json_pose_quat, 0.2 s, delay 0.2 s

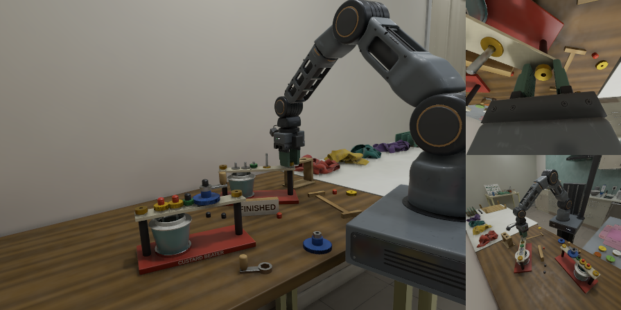R 535 -137 134, 0 0 -100, -18 -98 0, 34. Base. Camera -54 691 365, 71 -68 -19, -70 -71 -6
{"arm": {"position": [0.535, -0.137, 0.134], "rotation": [0.001, -0.996, 0.089, -0.002], "gripper": 0.034}, "base": [0.000, 0.000, 0.000]}

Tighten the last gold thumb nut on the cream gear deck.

{"arm": {"rotation": [-0.001, -0.941, -0.340, -0.001]}}
